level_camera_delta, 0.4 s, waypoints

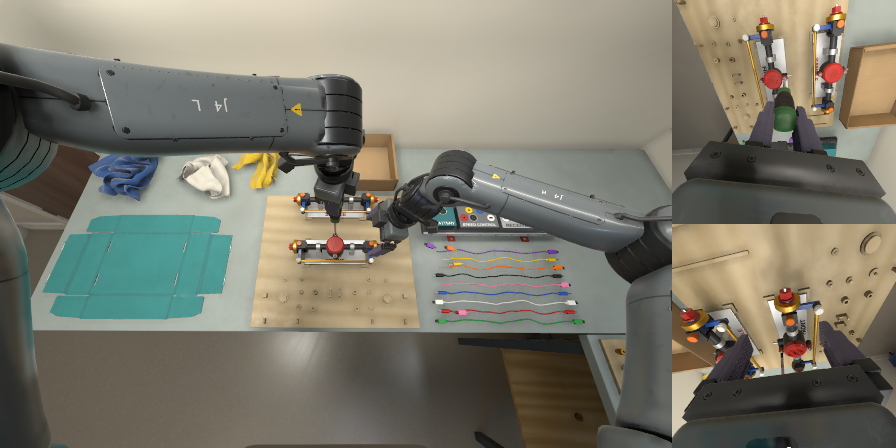R 102 629 247, -35 94 0, -1 0 -100, 94. L -2 492 269, 2 100 -1, 30 1 95, 28. Base. Head 0 66. Camera 764, 0 91 41, 100 0 0

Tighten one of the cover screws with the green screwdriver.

R500500499 L500504500501610500472 B500500500
